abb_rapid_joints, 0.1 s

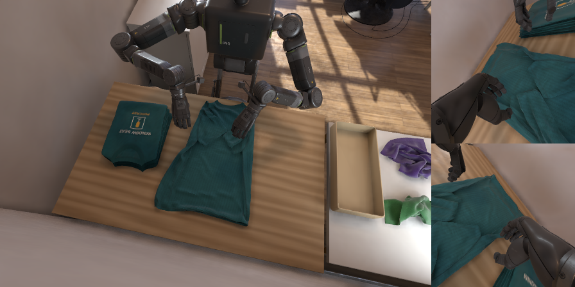R joints 78 53 -77 122 -121 74 -130, 438 -153 171, -7 -2 -100, 93 35 -7, 40, tips 15 20 124, 21 75 125, 4 74 125, -12 75 122, -27 77 109. L joints 45 32 -41 122 45 -92 26, 427 97 155, -2 2 -100, -84 54 3, 37, tips 15 -21 124, 21 -73 125, 4 -73 125, -12 -72 122, -27 -74 109. Torso joints 312. Base. Camera 915 96 1070, -39 -9 -92, -21 98 -1
T_ROB_R: MoveAbsJ [77.8,52.5,-77.4,122.1,-121.0,73.7,-129.9], vmax, fine, tool0;
T_ROB_R: g_MoveTo 39.9;
T_ROB_R: Set_thumb [15.0,19.6,124.0];
T_ROB_R: Set_index [20.8,74.7,125.1];
T_ROB_R: Set_middle [3.7,74.3,124.8];
T_ROB_R: Set_ring [-12.5,74.5,122.0];
T_ROB_R: Set_little [-27.5,76.9,109.1];
T_ROB_L: MoveAbsJ [44.8,32.3,-41.1,122.0,45.0,-92.1,25.9], vmax, fine, tool0;
T_ROB_L: g_MoveTo 37.1;
T_ROB_L: Set_thumb [15.2,-21.2,124.2];
T_ROB_L: Set_index [20.8,-73.1,125.2];
T_ROB_L: Set_middle [3.9,-73.4,125.0];
T_ROB_L: Set_ring [-12.1,-71.8,121.7];
T_ROB_L: Set_little [-27.4,-74.3,108.9];
Set_torso [312.1];
Set_base [0.0,0.0,0.0];

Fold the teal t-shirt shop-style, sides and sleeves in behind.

T_ROB_R: MoveAbsJ [77.4,53.5,-77.5,122.9,-121.3,72.8,-130.9], vmax, fine, tool0;
T_ROB_R: g_MoveTo 39.8;
T_ROB_R: Set_thumb [15.1,19.4,124.0];
T_ROB_R: Set_index [20.8,74.7,125.0];
T_ROB_R: Set_middle [3.7,74.4,124.8];
T_ROB_R: Set_ring [-12.5,74.1,122.0];
T_ROB_R: Set_little [-27.4,77.1,109.1];
T_ROB_L: MoveAbsJ [43.3,31.3,-42.6,120.9,43.2,-89.3,24.8], vmax, fine, tool0;
T_ROB_L: g_MoveTo 32.1;
T_ROB_L: Set_thumb [15.2,-26.2,123.3];
T_ROB_L: Set_index [20.8,-70.1,125.2];
T_ROB_L: Set_middle [3.9,-72.2,125.1];
T_ROB_L: Set_ring [-12.1,-70.8,121.7];
T_ROB_L: Set_little [-27.4,-73.3,108.9];
